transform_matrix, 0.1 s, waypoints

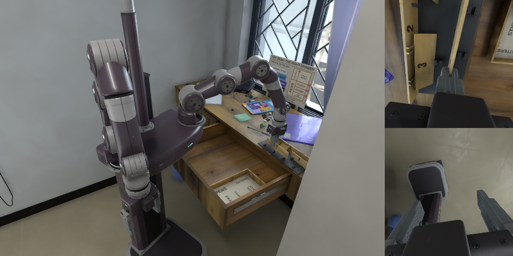R 256 -275 1065, 1 -1 -100, 0 -100 1, 94. L 342 561 930, 0 0 -100, -42 -91 0, 3. Base. Camera 675 -532 1696, -55 65 -54, 77 64 -1
right matrix: 1.000 0.001 0.007 0.256 0.001 -1.000 -0.006 -0.275 0.007 0.006 -1.000 1.065; gripper: 0.094
left matrix: 0.908 -0.419 -0.002 0.342 -0.419 -0.908 -0.002 0.561 -0.001 0.003 -1.000 0.930; gripper: 0.003
base: 0.000 0.000 0.000

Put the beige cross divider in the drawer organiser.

right matrix: 1.000 0.000 -0.001 0.256 0.000 -1.000 0.000 -0.276 -0.001 0.000 -1.000 1.065
left matrix: 0.907 -0.421 -0.001 0.338 -0.421 -0.907 -0.002 0.547 -0.001 0.002 -1.000 0.968; gripper: 0.000
